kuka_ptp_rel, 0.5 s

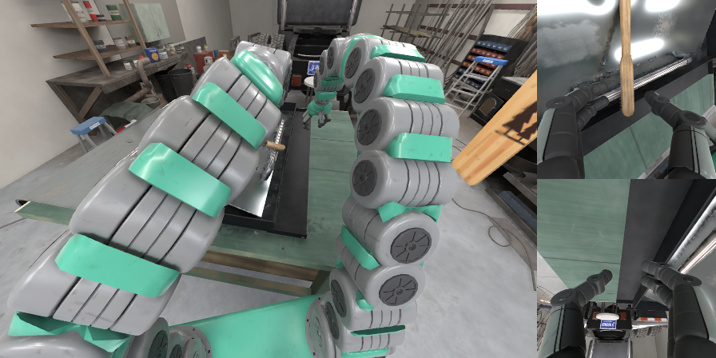R joints 5 9 4 17 -10 21 -87, 733 -352 1101, 41 -11 -91, 19 98 -3, 39, tips 0 -29 145, 12 28 147, -12 28 147. L joints -3 6 -22 15 33 22 165, 642 -121 1134, 51 -6 -86, 65 -63 43, 50, tips 0 34 146, 12 -33 146, -12 -33 147. Camera 30 -15 1495, 70 -13 -70, -18 -98 0

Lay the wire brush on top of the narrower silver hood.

R: GRIP(39.5)
L: PTP_REL {A1 -5.37, A2 -3.20, A3 0.44, A4 3.55, A5 3.32, A6 -2.77, A7 -3.79}
L: GRIP(50.0)
